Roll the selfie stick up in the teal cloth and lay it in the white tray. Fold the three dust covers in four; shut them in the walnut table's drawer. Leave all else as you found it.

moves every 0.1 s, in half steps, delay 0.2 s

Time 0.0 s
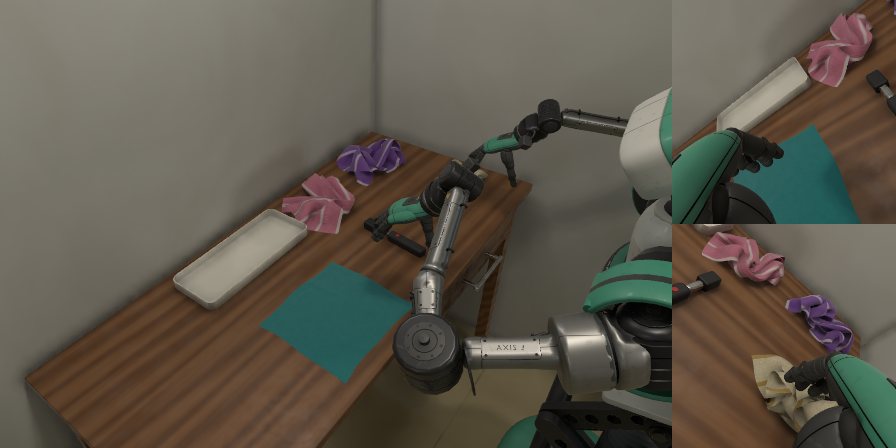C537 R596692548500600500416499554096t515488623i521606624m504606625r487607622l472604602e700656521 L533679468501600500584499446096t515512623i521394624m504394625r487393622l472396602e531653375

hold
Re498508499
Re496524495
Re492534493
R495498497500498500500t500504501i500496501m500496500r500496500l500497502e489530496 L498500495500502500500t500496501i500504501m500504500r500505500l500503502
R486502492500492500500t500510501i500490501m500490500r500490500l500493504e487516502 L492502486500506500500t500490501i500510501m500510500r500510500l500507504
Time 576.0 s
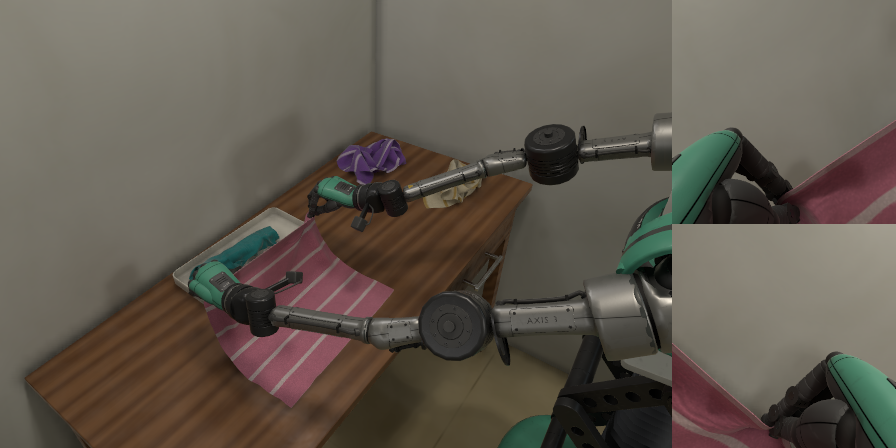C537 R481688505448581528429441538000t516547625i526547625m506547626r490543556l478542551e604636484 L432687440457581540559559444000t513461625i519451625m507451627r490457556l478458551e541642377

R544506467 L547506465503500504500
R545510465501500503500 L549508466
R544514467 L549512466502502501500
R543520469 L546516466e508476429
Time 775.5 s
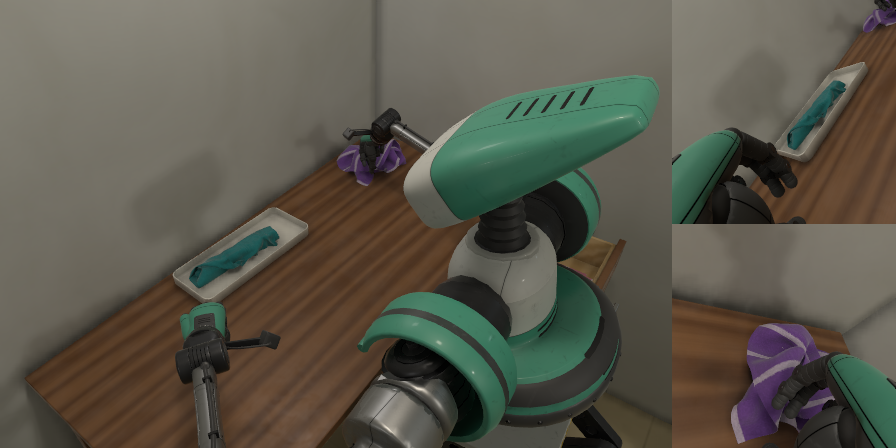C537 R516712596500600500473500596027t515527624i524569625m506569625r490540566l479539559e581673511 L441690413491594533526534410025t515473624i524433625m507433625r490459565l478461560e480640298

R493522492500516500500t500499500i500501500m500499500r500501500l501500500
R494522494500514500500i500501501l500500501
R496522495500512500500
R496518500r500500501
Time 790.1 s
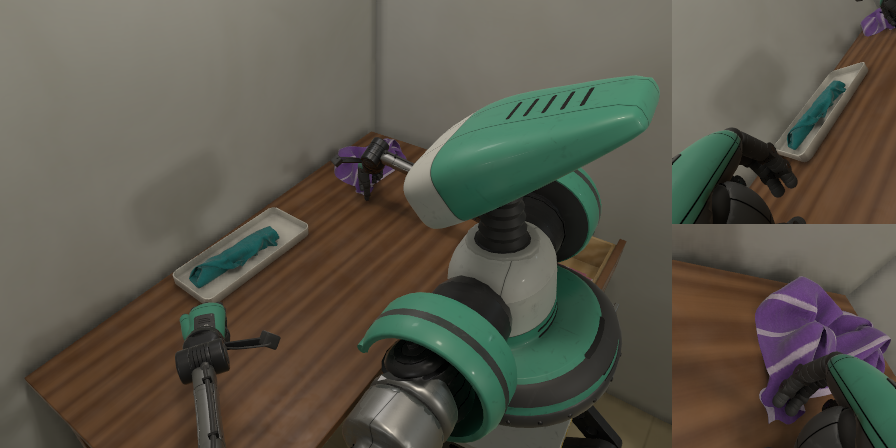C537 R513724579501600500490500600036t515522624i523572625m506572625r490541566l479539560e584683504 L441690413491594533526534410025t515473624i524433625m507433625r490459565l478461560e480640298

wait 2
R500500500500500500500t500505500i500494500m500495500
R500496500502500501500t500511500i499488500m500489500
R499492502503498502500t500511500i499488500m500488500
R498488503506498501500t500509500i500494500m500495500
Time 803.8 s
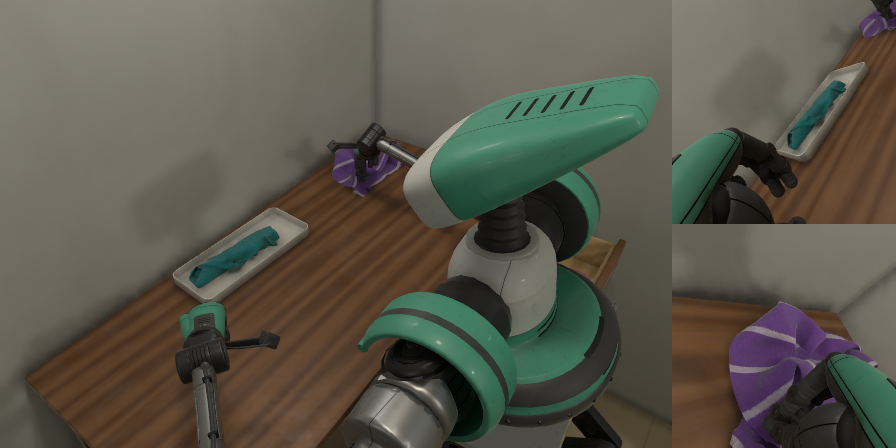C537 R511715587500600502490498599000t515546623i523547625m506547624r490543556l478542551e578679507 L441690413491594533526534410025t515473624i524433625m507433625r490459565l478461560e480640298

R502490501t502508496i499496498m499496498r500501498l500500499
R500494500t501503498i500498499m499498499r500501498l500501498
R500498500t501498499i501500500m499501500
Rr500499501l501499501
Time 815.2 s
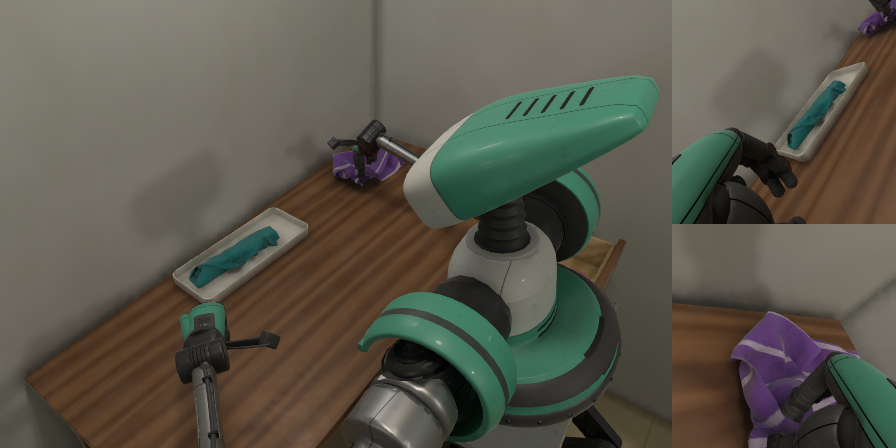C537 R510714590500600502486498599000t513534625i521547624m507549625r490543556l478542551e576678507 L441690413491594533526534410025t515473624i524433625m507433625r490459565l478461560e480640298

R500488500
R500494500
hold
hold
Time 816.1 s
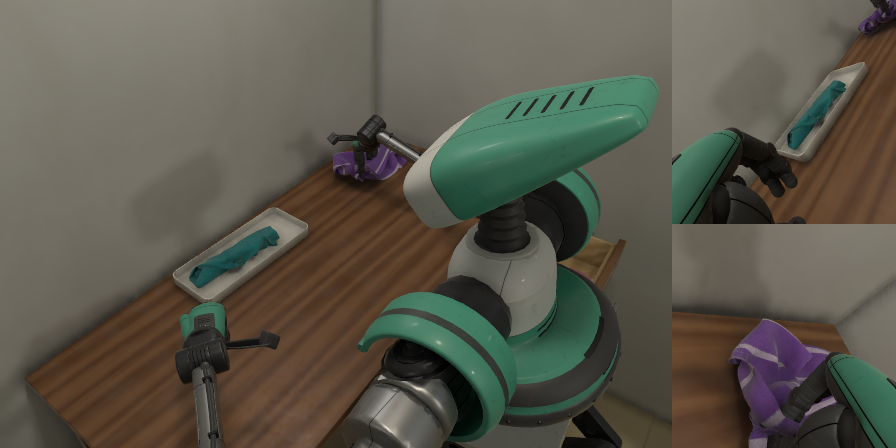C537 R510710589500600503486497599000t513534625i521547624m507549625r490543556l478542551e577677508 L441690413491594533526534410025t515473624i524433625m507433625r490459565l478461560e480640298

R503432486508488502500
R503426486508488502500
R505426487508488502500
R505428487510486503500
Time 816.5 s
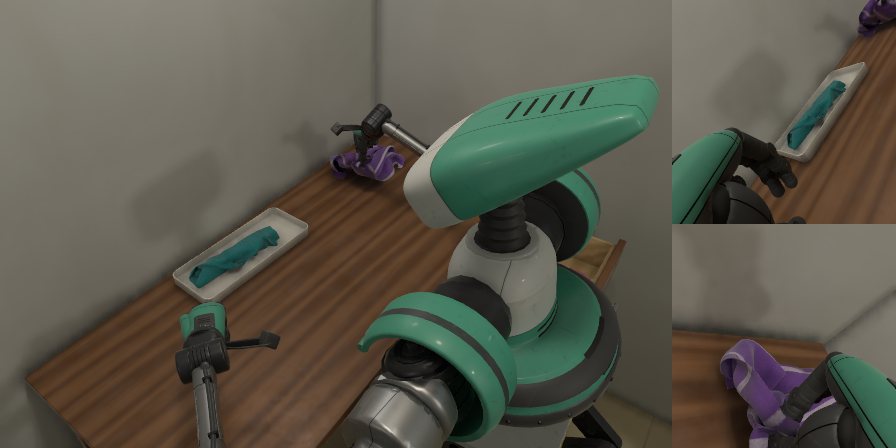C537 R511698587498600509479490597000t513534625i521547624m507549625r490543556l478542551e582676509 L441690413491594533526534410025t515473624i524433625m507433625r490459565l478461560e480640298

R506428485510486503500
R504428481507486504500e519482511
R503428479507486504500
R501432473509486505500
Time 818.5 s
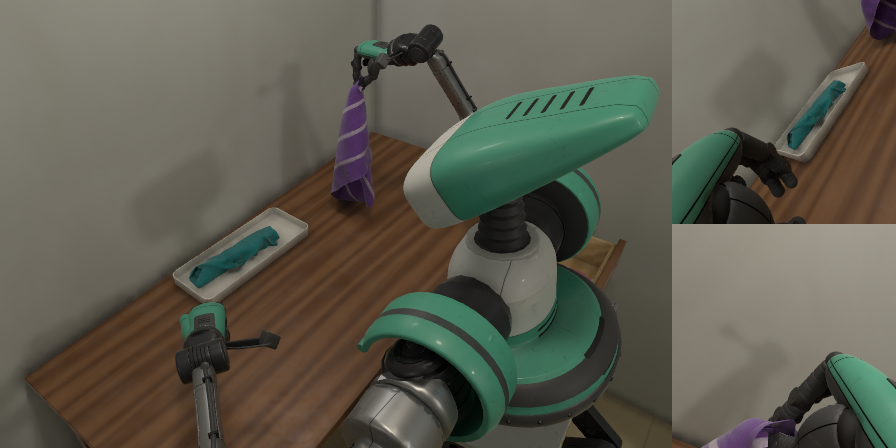C537 R508625554467589532436454562000t513534625i521547624m507549625r490543556l478542551e588662516 L441690413491594533526534410025t515473624i524433625m507433625r490459565l478461560e480640298

R470466444504478509500
R469466446504478509500
R470466444505478507500
R470466444505480507500
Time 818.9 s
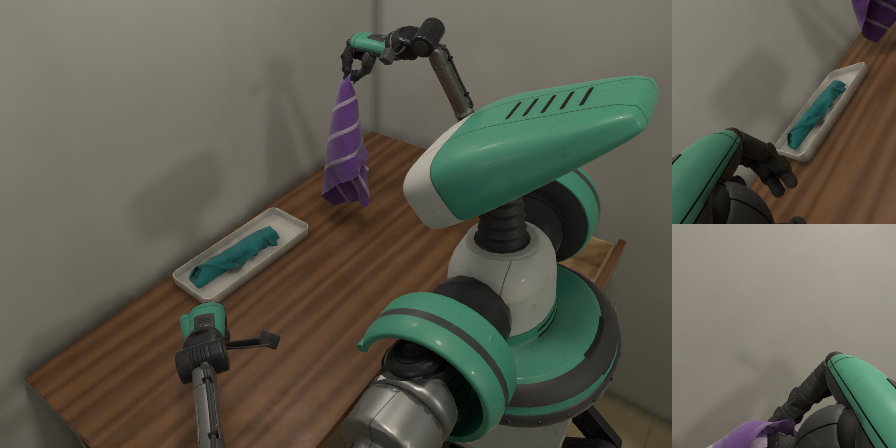C537 R502616543457586529430448550000t513534625i521547624m507549625r490543556l478542551e583660516 L441690413491594533526534410025t515473624i524433625m507433625r490459565l478461560e480640298

R470466444504480509500
R470466447502478508500
R474472453503480506500
R479478463502486505500
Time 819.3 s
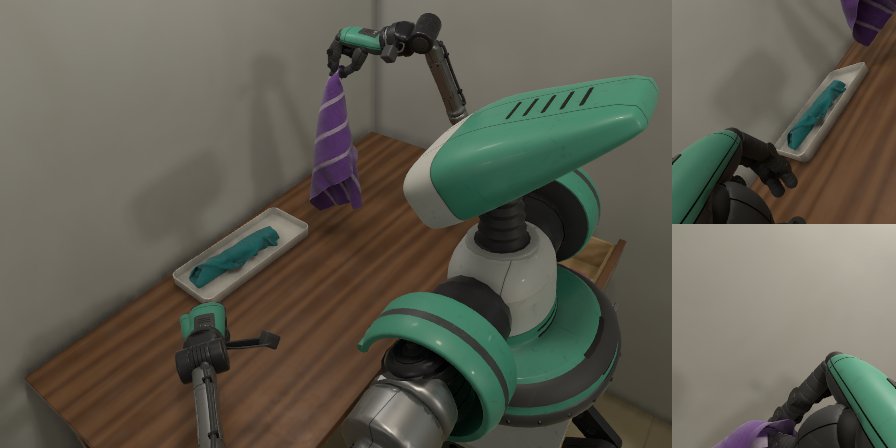C537 R495609530448582525427442536000t513534625i521546624m507549625r490543556l478542551e576658516 L441690413491594533526534410025t515473624i524433625m507433625r490459565l478461560e480640298

R488484477503492504500
R492492489501496503500
hold
R500500500500498500500
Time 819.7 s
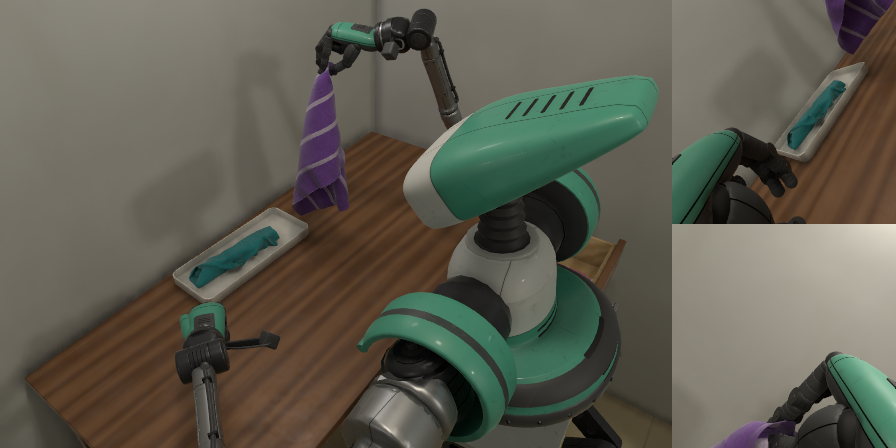C537 R490604522443579521425439527000t513534625i521546624m507549625r490543556l478542551e571656515 L441690413491594533526534410025t515473624i524433625m507433625r490459565l478461560e480640298

hold
hold
hold
hold
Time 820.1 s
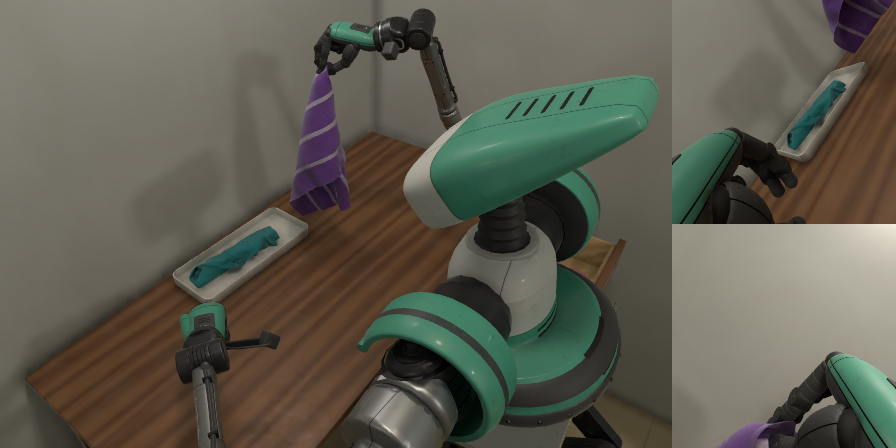C537 R489604522442579520425439526000t513534625i521546624m507549625r490543556l478542551e571656515 L441690413491594533526534410025t515473624i524433625m507433625r490459565l478461560e480640298

hold
B498500500
B488500500
B474500500
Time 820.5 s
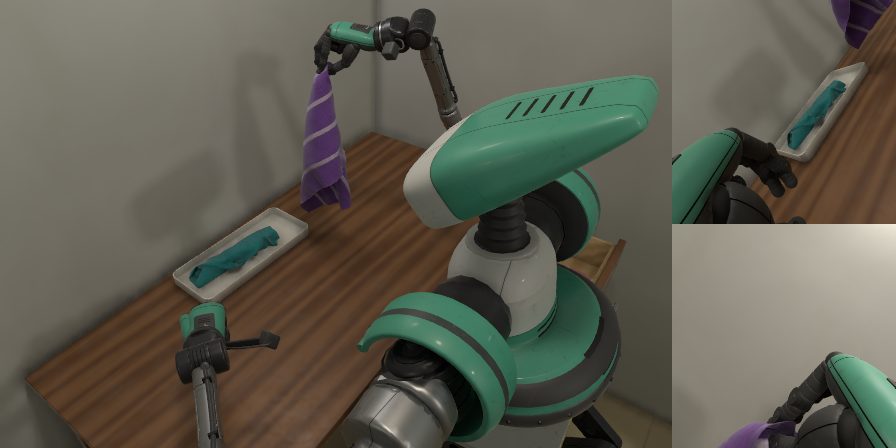C537 R489604522442579520425439526000t513534625i521546624m507549625r490543556l478542551e571656515 L441690413491594533526534410025t515473624i524433625m507433625r490459565l478461560e480640298

R511492492 B460500500
B449500501
B443500501
B442500500
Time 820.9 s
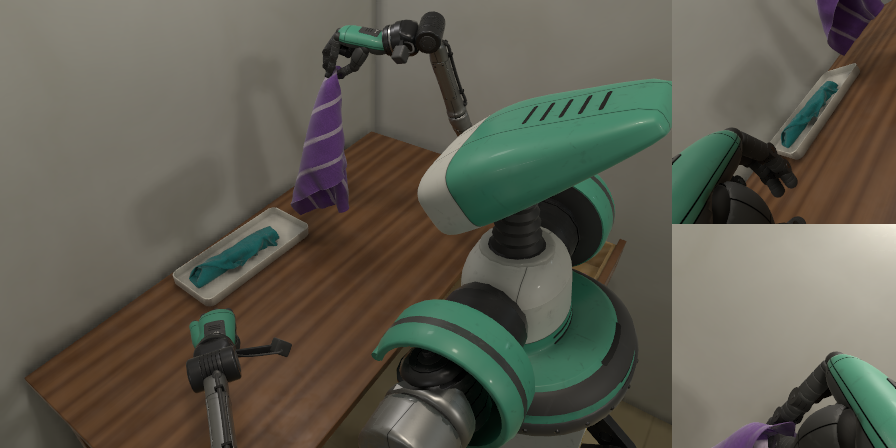C537 R496604517443579519425439526000t513534625i521546624m507549625r490543556l478542551e579656509 L448691408491594533526534409025t515473624i524433625m507433625r490459565l478461560e489640292

B447500500
B455500501
B467500501
B481500500
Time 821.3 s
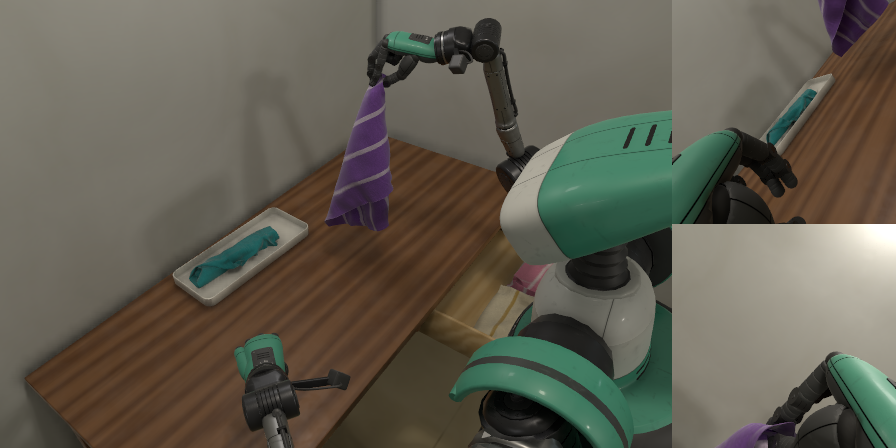C537 R519603502442579520425439526000t513534625i521546624m507549625r490543556l478542551e599656496 L470690393491594533526534410025t515473624i524433625m507433625r490459565l478461560e509640278

hold
hold
hold
hold
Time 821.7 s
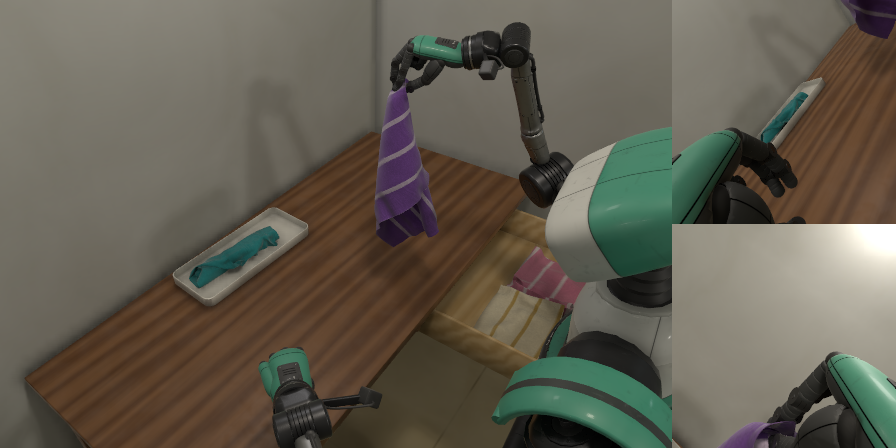C537 R526603496442579520425438526000t513534625i521546624m507549625r490543556l478542551e607656490 L478690388490594533526534410025t515473624i524433625m507433625r490459565l478461560e517640273

hold
hold
hold
hold
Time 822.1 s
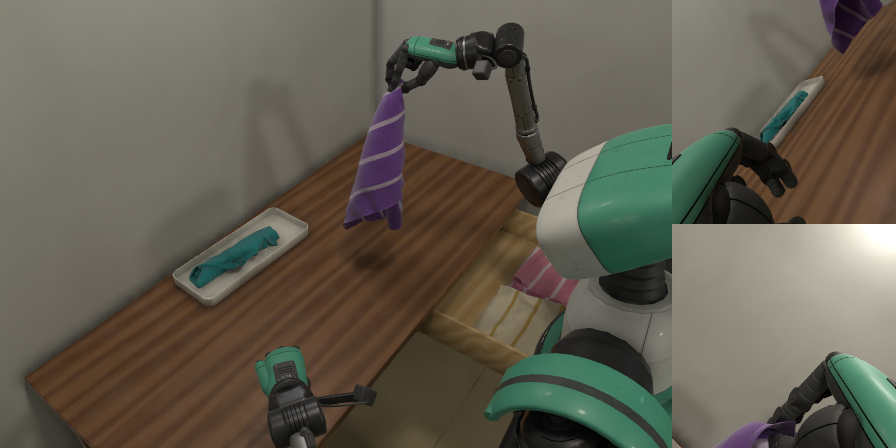C537 R526604497442579520425439526000t513534625i521546624m507549625r490543556l478542551e607656490 L477690388491594533526534410025t515473624i524433625m507433625r490459565l478461560e517640273

hold
hold
hold
hold
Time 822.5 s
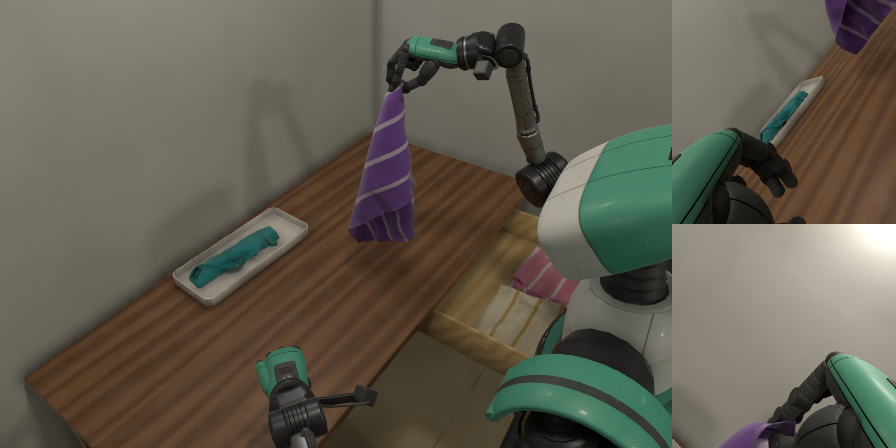C537 R525604497442579520425439526000t513534625i521546624m507549625r490543556l478542551e607656490 L477690388491594533526534410025t515473624i524433625m507433625r490459565l478461560e517640273

hold
hold
hold
hold
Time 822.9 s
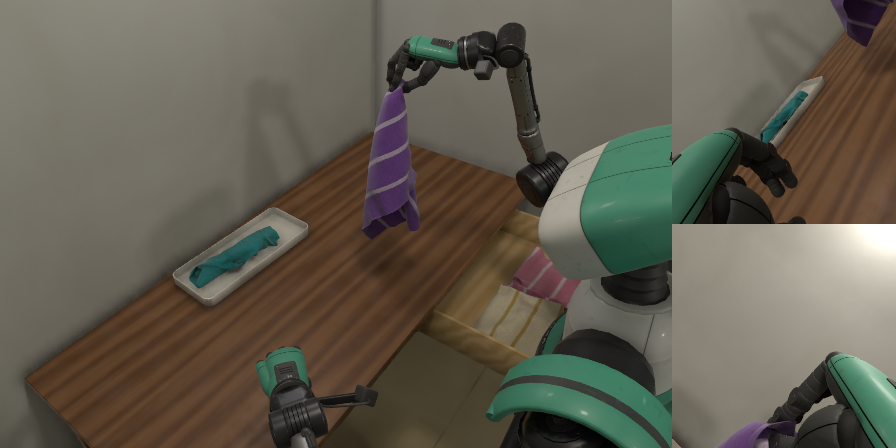C537 R526604497442579520425439526000t513534625i521546624m507549625r490543556l478542551e607656490 L478690388491594533526534410025t515473624i524433625m507433625r490459565l478461560e517640273

hold
hold
hold
hold
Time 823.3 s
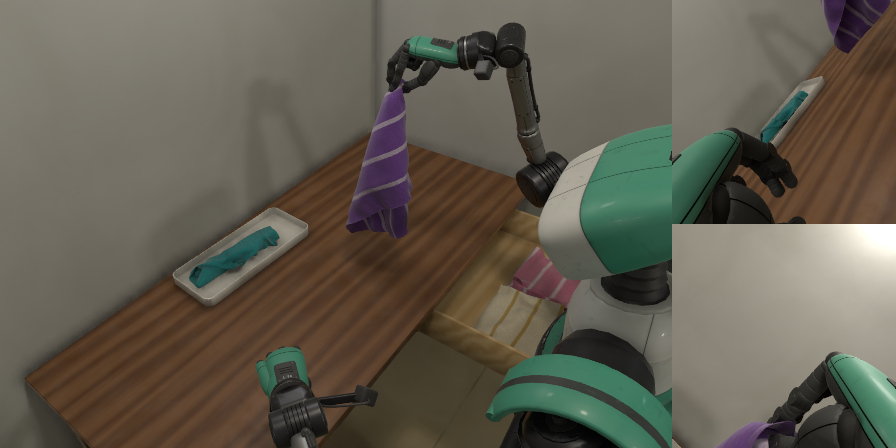C537 R526604497442579520425439526000t513534625i521546624m507549625r490543556l478542551e607656490 L478690388491594533526534410025t515473624i524433625m507433625r490459565l478461560e517640273

hold
hold
hold
hold
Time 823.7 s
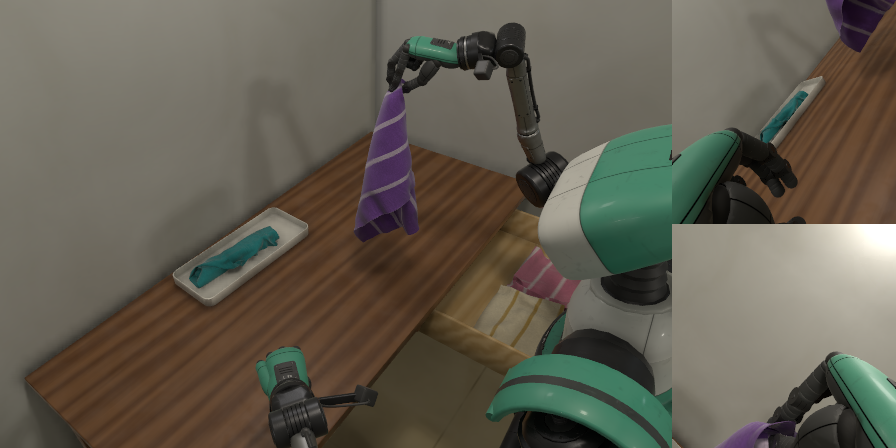C537 R526604497442579520425439526000t513534625i521547624m507549625r490543556l478542551e607656490 L478690388491594533526534410025t515473624i524433625m507433625r490459565l478461560e517640273

hold
hold
hold
hold
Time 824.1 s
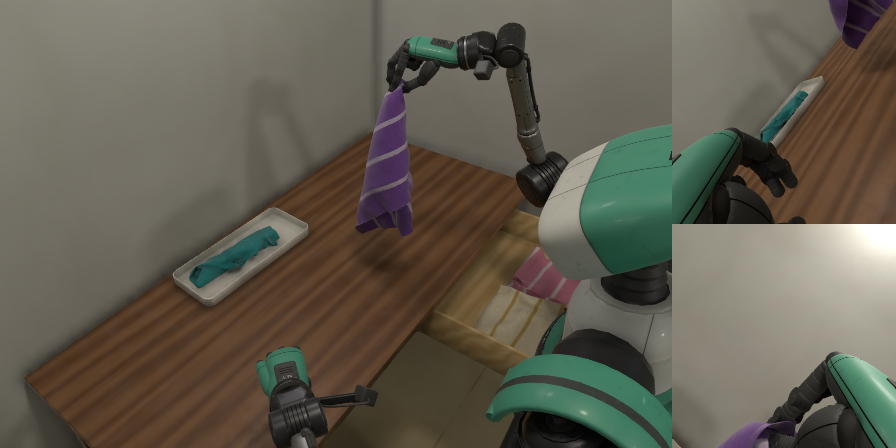C537 R526604497442579520425439526000t513534625i521547624m507549625r490543556l478542551e607656490 L478690388491594533526534410025t515473624i524433625m507433625r490459565l478461560e517640273

hold
hold
hold
hold
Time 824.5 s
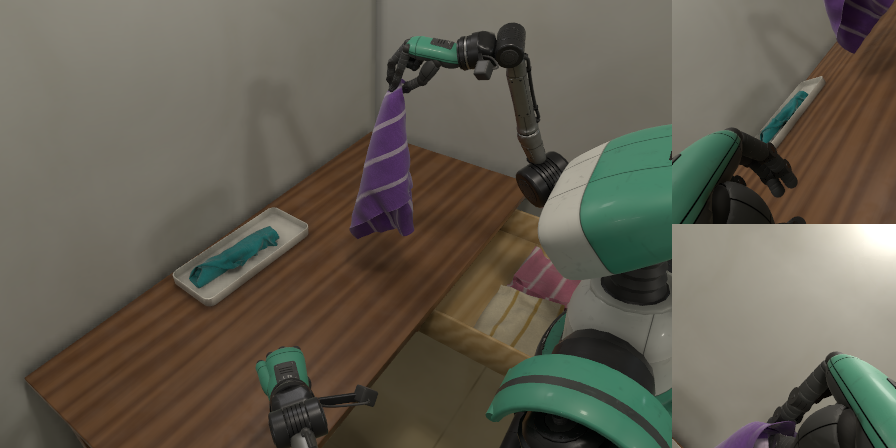C537 R526604497442579520425439526000t513534625i521547624m507549625r490543556l478542551e607656490 L478690388491594533526534410025t515473624i524433625m507433625r490459565l478461560e517640273

hold
hold
hold
hold
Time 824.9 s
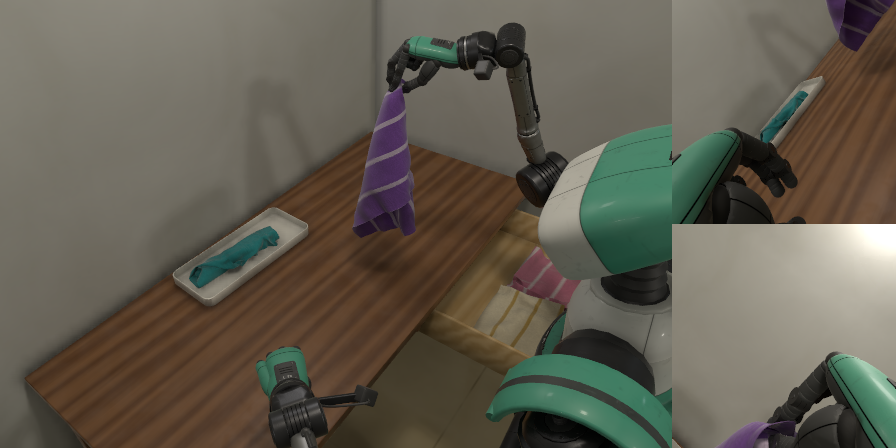C537 R526604497442579520425439526000t513534625i521547624m507549625r490543556l478542551e607656490 L478690388491594533526534410025t515473624i524433625m507433625r490459565l478461560e517640273

hold
hold
hold
hold
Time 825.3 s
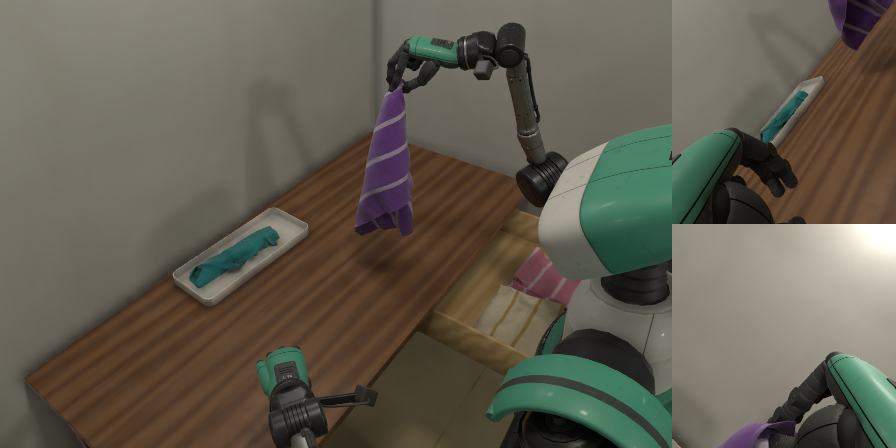C537 R526604497442579520425439526000t513534625i521546624m507549625r490543556l478542551e607656490 L478690388491594533526534410025t515473624i524433625m507433625r490459565l478461560e517640273

hold
hold
hold
hold
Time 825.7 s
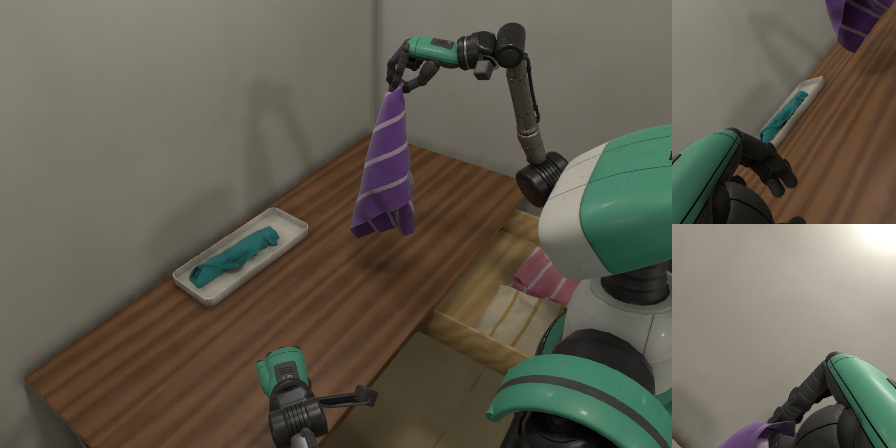C537 R526604497442579520425439526000t513534625i521546624m507549625r490543556l478542551e607656490 L478690388491594533526534410025t515473624i524433625m507433625r490459565l478461560e517640273

hold
hold
hold
hold
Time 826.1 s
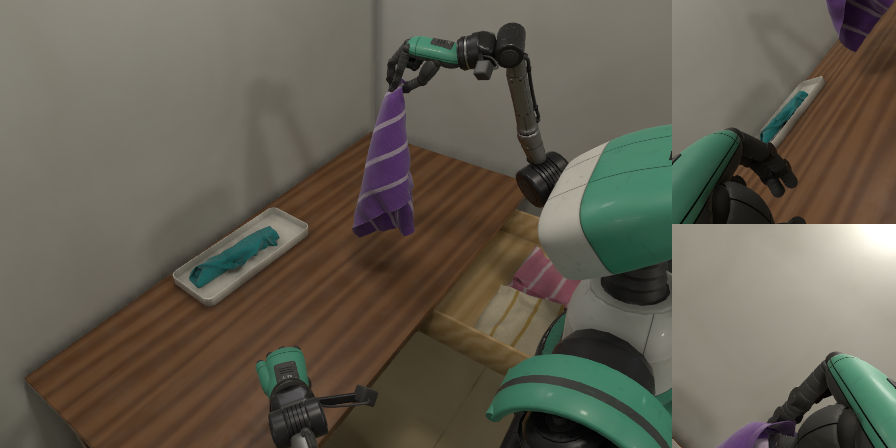C537 R526604497442579520425439526000t513534625i521547624m507549625r490543556l478542551e607656490 L478690388491594533526534410025t515473624i524433625m507433625r490459565l478461560e517640273

hold
R502500497500494500500 L500498504502500497500t500505500i500495500m500495500
R502500492500488500500 L498494508502500492500
R503500490500484500500 L495492513501498489500
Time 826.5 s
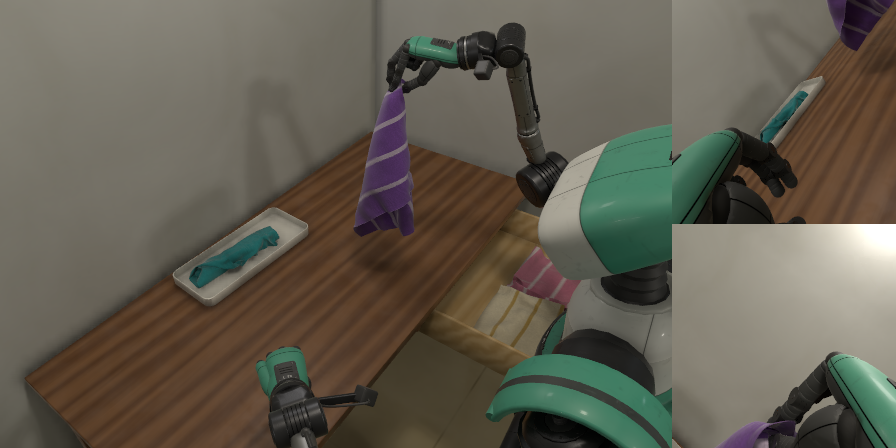C537 R526604497442579519425439525000t513534625i521547624m507549625r490543556l478542551e607656490 L478690388491594533526534410025t515473624i524433625m507433625r490459565l478461560e517640273

R504500489499478502500 L495490518503498486500i500499500
R503500486499474502500 L493490521505500482500
R504500484500474500500 L492488523505500482500
R504500484500474500500 L492488523504498481500
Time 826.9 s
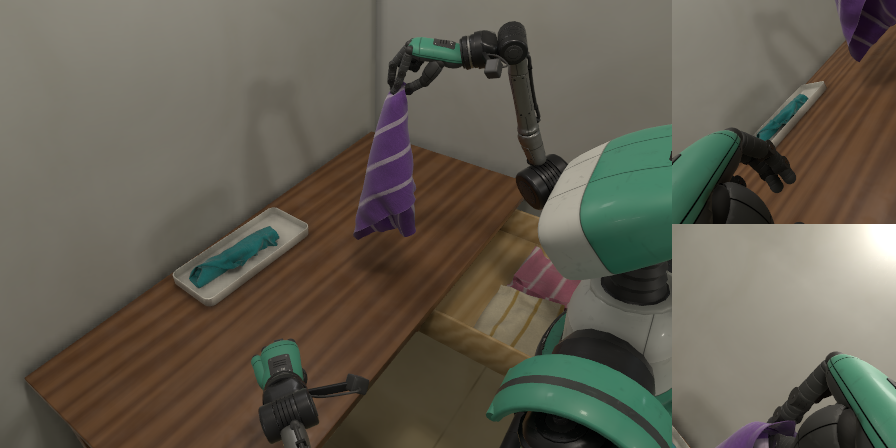C537 R526604494439579511423438515000t513534625i521547624m507549625r490543556l478542551e607658490 L477688391500594535530533411034t515478624i524429625m507429625r490459565l478461560e515641275

R504500484499474502500 L494488522505498480500
R504500484499474502500 L493488524506498481500
R504500484500474500500 L492488523506498481500
R503500483500474500500 L492488523505498480500
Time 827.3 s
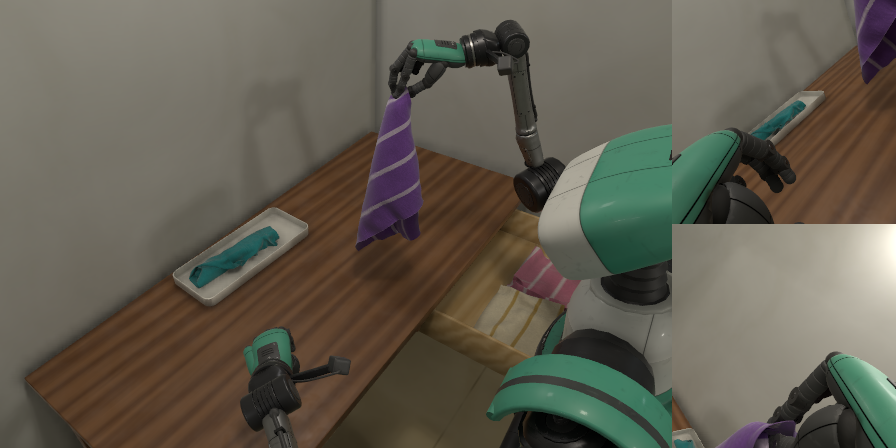C537 R527604490438578497422438498000t512534625i521546624m507549625r490543556l478542551e605659489 L476686397515591539536531412034t515478624i524429625m507428625r490459565l478461560e509644280

R503500483500474500500 L494490522504498481500
R503500486500474500500 L493490524505498482500
R503500486499474502500 L492490523506498481500
R504500484499474502500 L493490521505498480500
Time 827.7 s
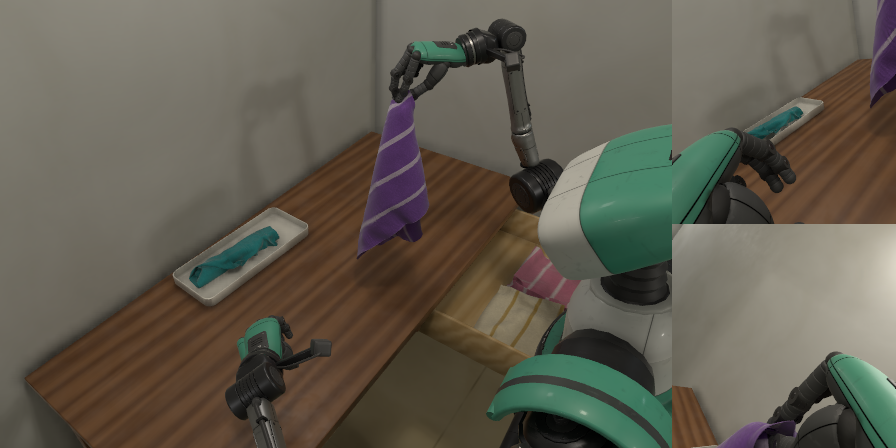C537 R528604486439578487423438484000t512534625i521546624m507549625r490543556l478542551e603659488 L475684402526587541541529414034t515478624i524429625m507428625r490459565l478461560e507645284

R503502483500474500500 L494490522504498481500
R503500483500474500500 L495488525505498482500
R502500485500474500500 L497490526506498481500
R503500486499474502500 L500490528505498480500
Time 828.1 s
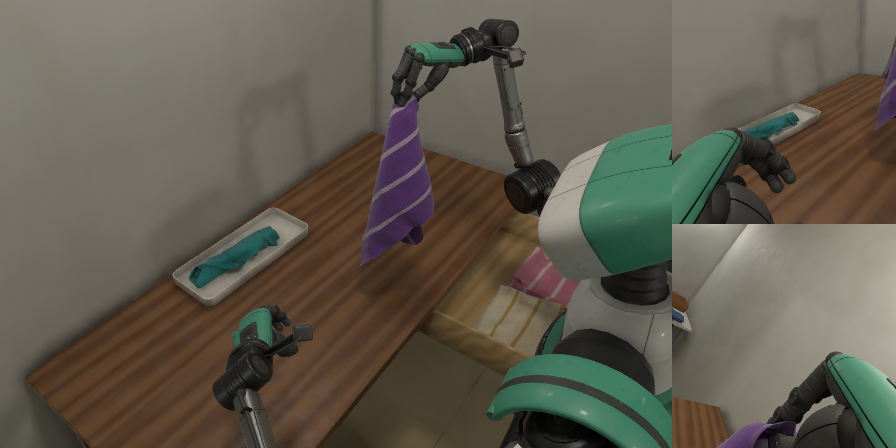C537 R528605482442578475428437470000t512534625i521546624m507549625r490543556l478542551e600659488 L474681407538581545547525415034t515478624i524429625m507428625r490459565l478461560e503648289

R503502486500474500500 L502490529504498481500
R503500486500474500500 L506490531505498482500
R502500485500474500500 L509492533506498481500
R502500485500474500500 L509492533505498480500
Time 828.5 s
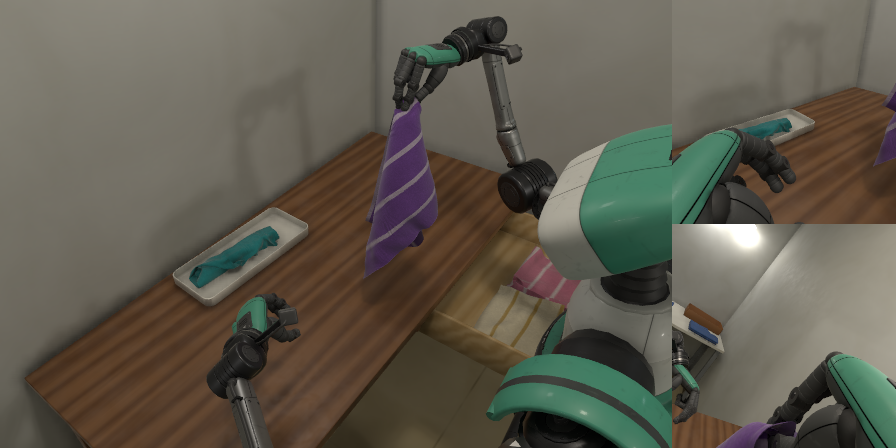C537 R529605479448578464436437456000t512534625i521546624m507549625r490543556l478542551e596657486 L474679414548573548551521417034t515478624i524429625m507428625r490459565l478461560e500650294

R502500485500474500500 L509492533505498480500
R502500485500474500500e489488499 L510492535504498481500e490504526
R502500485498474499500e501486503 L510494535505498482500e490504526
R503500486497476501500e504486505 L511492534506498481500
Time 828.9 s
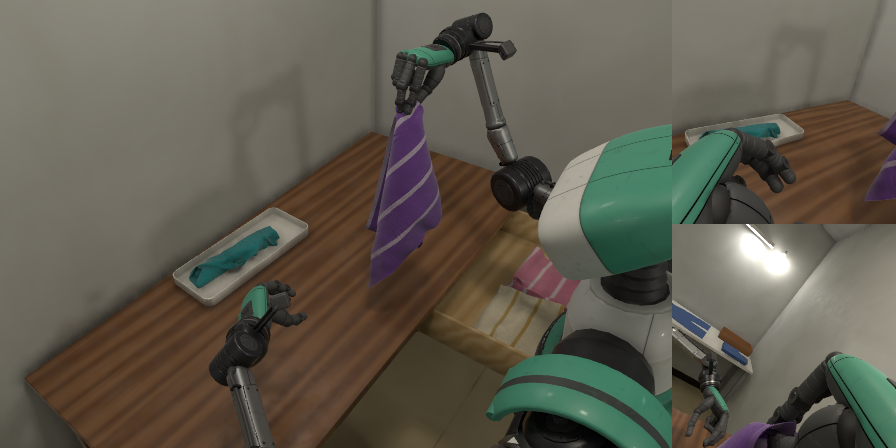C537 R530605475456577455446437444000t512534625i521546624m507549625r490543556l478542551e592655485 L477677421558563551555516418034t515478624i524429625m507428625r490459565l478461560e498652300

R503500486499476502500e501484503 L511492534505498480500
R502500485500474500500e491482500 L511492534504498481500
R500500484500474500500e489482499 L511492534505498482500
R500502484500474500500e491482500 L509494533506498481500
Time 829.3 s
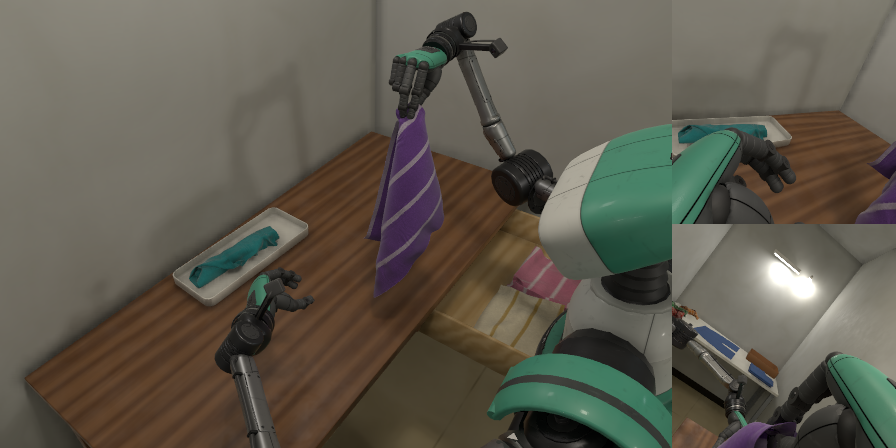C537 R531605471466577446459436435000t512534625i521546624m507549625r490543556l478542551e591650486 L480675430567551554558509419034t515478624i524429625m507428625r490459565l478461560e495654307

R503498483500474500500e496478500 L511492534505498480500
R503500483500474500500e494478499 L511494534504498481500
R502500485499476502500e487482495 L510492531504498484500
R501500487497478501500e483486493 L508494523505500487500
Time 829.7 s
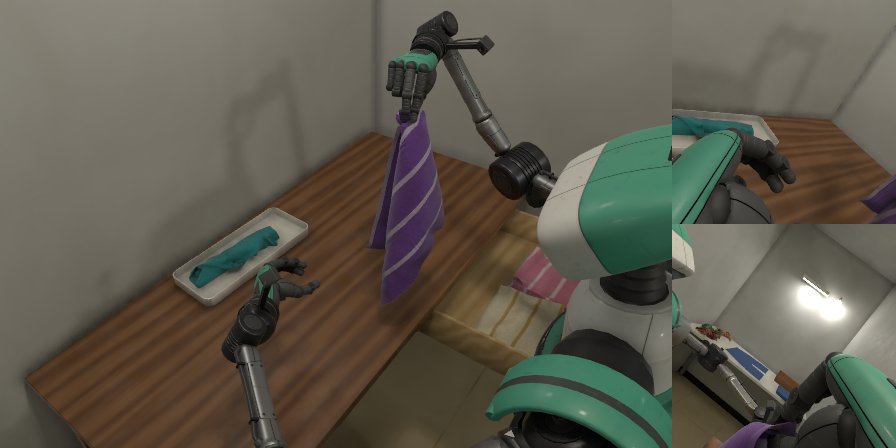C537 R531605468476577441471436428000t512534625i521546624m507549625r490543556l478542551e590647485 L482673436572540557560504420034t515478624i524429625m507428625r490459565l478461560e495657311

R500500488498482499500e488488493 L506496517504500489500
R500500491500488500500e497490498 L503498511
Re501492503
hold
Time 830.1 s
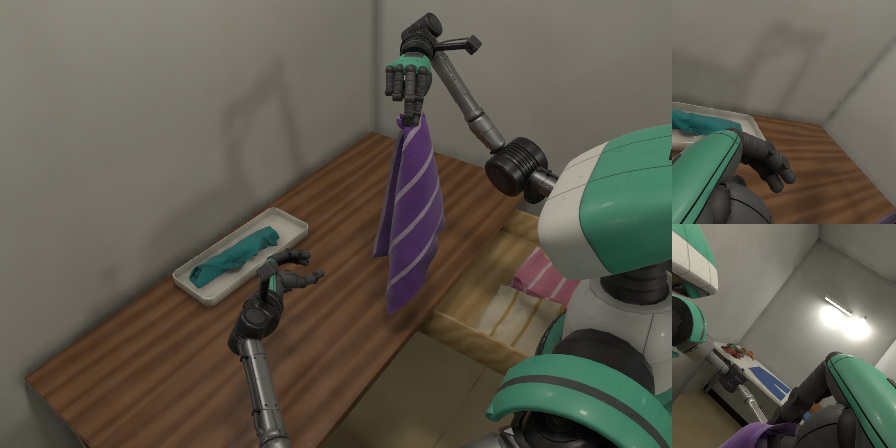C537 R531606465486576437483435426000t512534625i521546624m507549625r490543556l478542551e588644484 L483672441575531558561500421034t515478624i524429625m507428625r490459565l478461560e494659316

L502500501501500498500
L500500500
hold
hold
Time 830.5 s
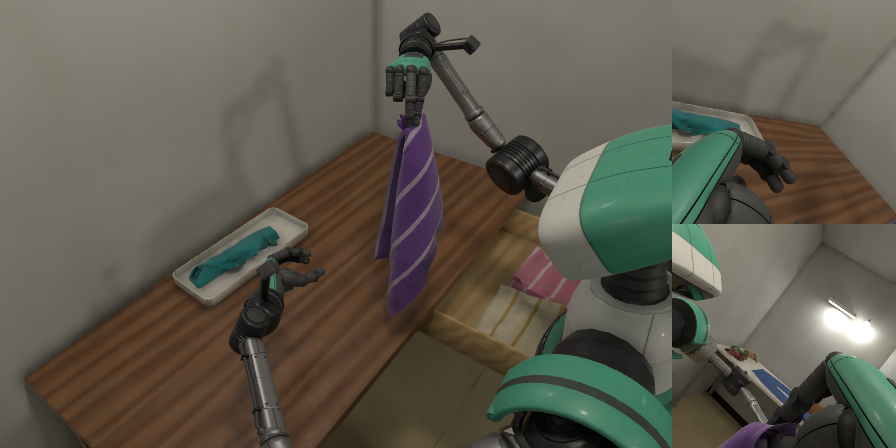C537 R531606465486576437484435425000t512534625i521546624m507549625r490543556l478542551e588643485 L484672442576530558561500421034t515478624i524429625m507428625r490459565l478461560e494659317

hold
hold
hold
hold
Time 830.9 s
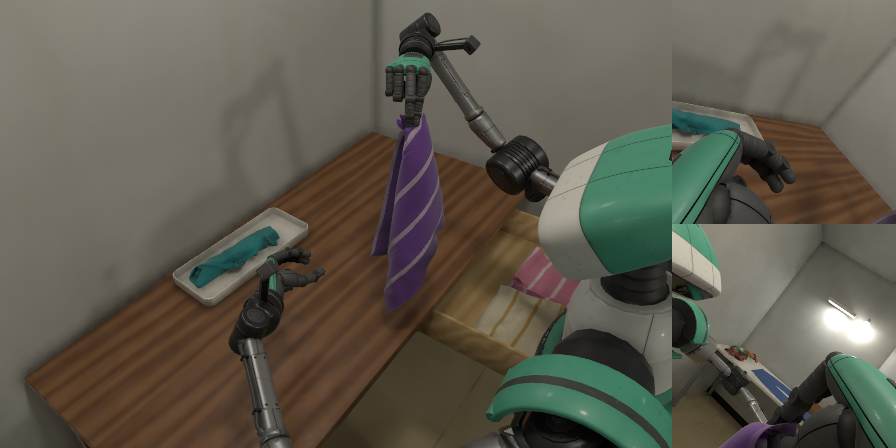C537 R531606465486576437484435425000t512534625i521546624m507549625r490543556l478542551e588643485 L483672442576530558561500421034t515478624i524429625m507428625r490459565l478461560e494659316

hold
hold
hold
hold
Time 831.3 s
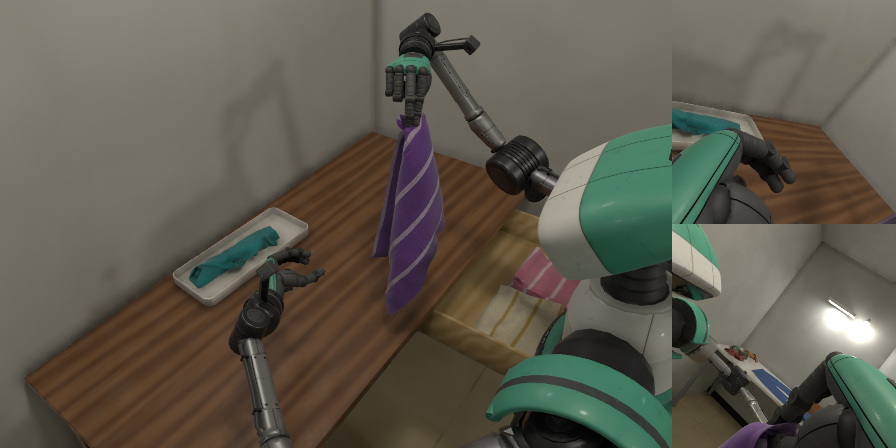C537 R531606465486576437484435425000t512534625i521546624m507549625r490543556l478542551e588643485 L483672442575530558561500421034t515478624i524429625m507428625r490459565l478461560e494659316

hold
L508498502
L516500504499500502500
L525500509
L531500510499502502500
